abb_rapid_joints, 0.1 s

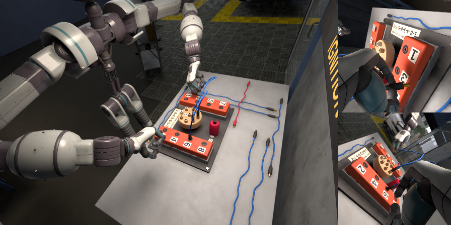R joints 42 86 -51 121 125 -37 -90, 497 -302 191, 40 22 -89, -3 97 23, 6, tips 24 39 133, 26 77 135, 8 54 93. L joints 97 73 -115 134 59 -31 -43, 488 203 134, 60 4 -80, 17 97 18, 0, tips 23 -45 132, 28 -73 135, 9 -55 79. Torso joints 563. Base. Camera 800 -596 807, -43 57 -70, 87 48 -14
T_ROB_R: MoveAbsJ [42.2,85.7,-51.5,121.3,125.4,-37.1,-90.1], vmax, fine, tool0;
T_ROB_R: g_MoveTo 6.1;
T_ROB_R: Set_thumb [24.4,39.4,133.4];
T_ROB_R: Set_index [26.3,77.3,135.1];
T_ROB_R: Set_middle [8.1,54.4,93.2];
T_ROB_L: MoveAbsJ [96.5,72.9,-115.0,133.9,58.9,-30.8,-43.1], vmax, fine, tool0;
T_ROB_L: g_MoveTo 0.0;
T_ROB_L: Set_thumb [22.6,-44.7,131.5];
T_ROB_L: Set_index [27.5,-72.5,135.0];
T_ROB_L: Set_middle [8.9,-55.2,78.9];
Set_torso [563.2];
Set_base [0.0,0.0,0.0];

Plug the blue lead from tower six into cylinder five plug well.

T_ROB_R: MoveAbsJ [42.3,85.7,-51.5,121.3,125.4,-37.1,-90.1], vmax, fine, tool0;
T_ROB_R: g_MoveTo 5.8;
T_ROB_R: Set_thumb [24.3,39.3,133.4];
T_ROB_R: Set_index [26.7,77.4,135.1];
T_ROB_R: Set_middle [8.0,54.4,93.3];
T_ROB_L: MoveAbsJ [88.7,73.3,-109.1,136.3,36.5,-30.5,-24.0], vmax, fine, tool0;
T_ROB_L: Set_thumb [29.0,-71.9,114.8];
T_ROB_L: Set_index [33.7,-45.2,116.3];
T_ROB_L: Set_middle [9.0,-55.2,78.8];
Set_base [0.0,-0.1,0.0];
